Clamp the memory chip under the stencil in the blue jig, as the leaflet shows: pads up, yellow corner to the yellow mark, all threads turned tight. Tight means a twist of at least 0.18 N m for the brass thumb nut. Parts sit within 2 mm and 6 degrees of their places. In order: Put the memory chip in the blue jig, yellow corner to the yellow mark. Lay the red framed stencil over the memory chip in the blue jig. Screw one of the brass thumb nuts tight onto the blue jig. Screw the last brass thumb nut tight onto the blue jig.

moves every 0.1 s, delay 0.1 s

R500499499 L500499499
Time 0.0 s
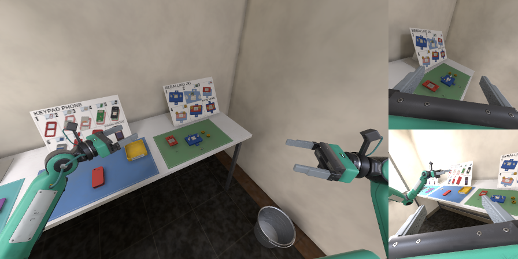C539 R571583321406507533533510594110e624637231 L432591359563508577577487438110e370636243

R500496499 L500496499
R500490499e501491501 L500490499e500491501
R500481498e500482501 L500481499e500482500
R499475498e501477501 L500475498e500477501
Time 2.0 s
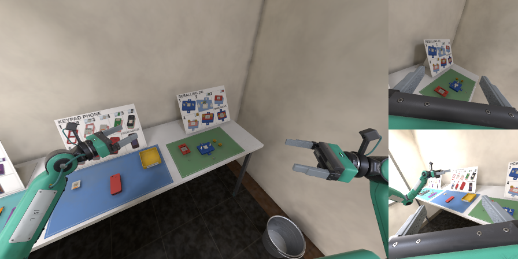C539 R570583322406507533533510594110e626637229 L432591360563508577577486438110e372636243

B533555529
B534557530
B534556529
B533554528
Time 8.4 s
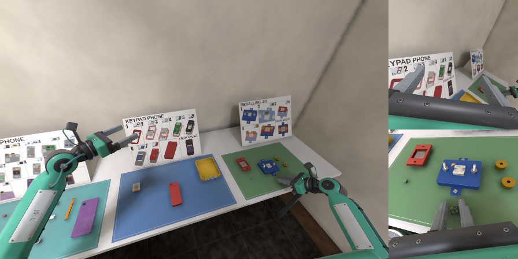C539 R614673357456564563582500558022e622639231 L432591359563508577577486438110e370636243

R500502499
hold
R499501499
R500501499
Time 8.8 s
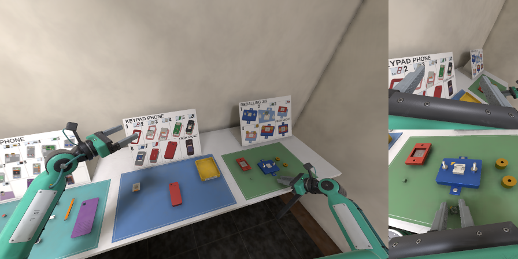C539 R614674357456564563582500558022e621639231 L432591359563508577577486438110e370636243

R500501499
R500501499
R500499499
hold
hold
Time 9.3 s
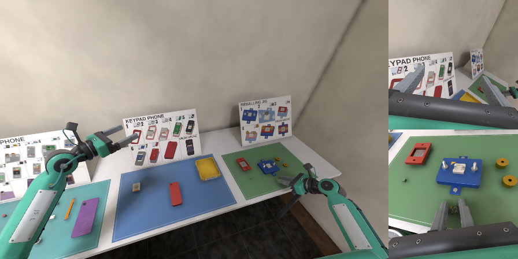C539 R614674357456564563582500558022e621640231 L432591359563508577577486438110e370636243

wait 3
R499499499500500500497
hold
hold
R500499499500500500497
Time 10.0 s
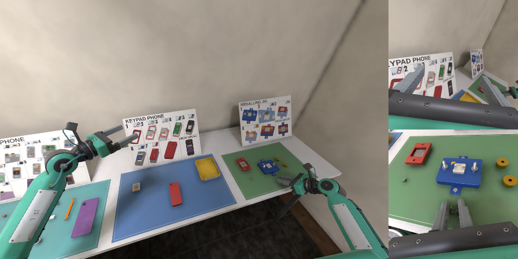C539 R614674357456564562582500558019e621639231 L432591359563508577577486438110e370636243

hold
R500499499500500500497
hold
hold
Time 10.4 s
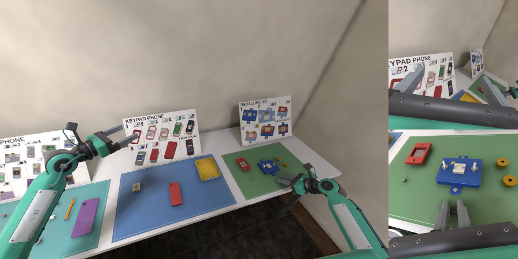C539 R614674357456564562582500558015e621639231 L432591359563508577577486438110e370636243

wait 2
R499482500500500500497
R498466505501502500500
R492463523506510498500
R486473540511517497500
R482487548514520496500
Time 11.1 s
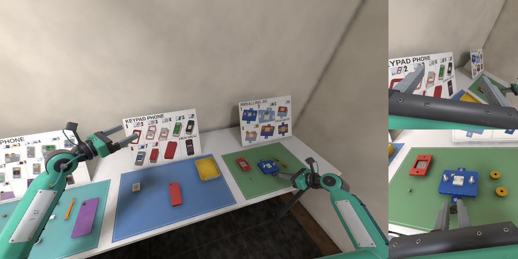C539 R613664361460563567585498552015e622639233 L432591359563508577577487438110e370636243

R483500545513519496500
R487511529509512497500
R494517511504505499500
R500513501
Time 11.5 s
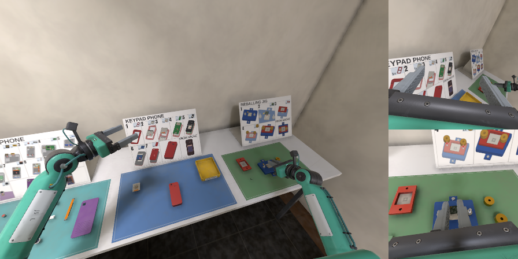C539 R607663378482552584595487529015e607649241 L432591359563508577577486438110e371636243

R500505499
hold
hold
R500499499
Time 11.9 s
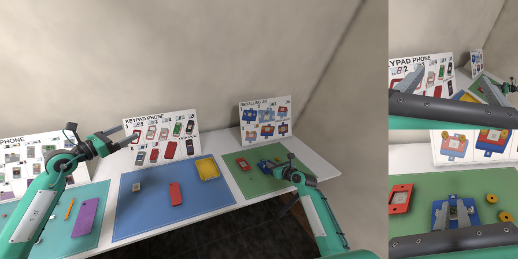C539 R606667379483551584595486528015e605650241 L432591359563508577577486438110e370636243

hold
hold
R501501499
R502503499
R502503499
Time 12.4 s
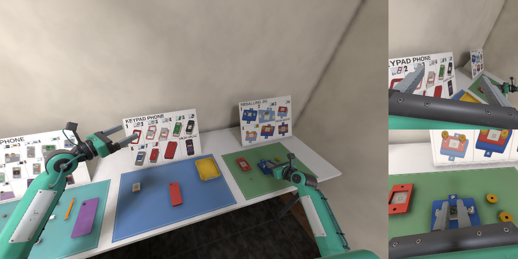C539 R607667379483551584595486528015e605650241 L432591359563508577577486438110e370636243

R501502499
R500502499
hold
R500501499
